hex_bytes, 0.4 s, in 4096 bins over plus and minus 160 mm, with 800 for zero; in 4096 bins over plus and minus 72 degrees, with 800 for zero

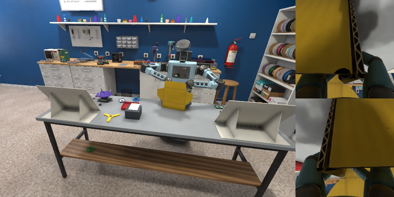R 171 602 1238, -20 80 -56, 93 -1 -36, 20, tips 18 -16 129, 19 20 129, -19 13 128, -19 -16 129. L 360 609 1165, -20 83 -52, 93 1 -36, 3, tips 18 12 128, 19 -8 128, -19 -8 128, -19 12 129. Base. Camera 637, 1 42 91, 100 -2 0

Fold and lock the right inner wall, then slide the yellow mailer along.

8248068378047357FCF3F8008008008008008008007F37FA80080E7F9800800800800800800FFF800800800800800800800800800800800800800800800
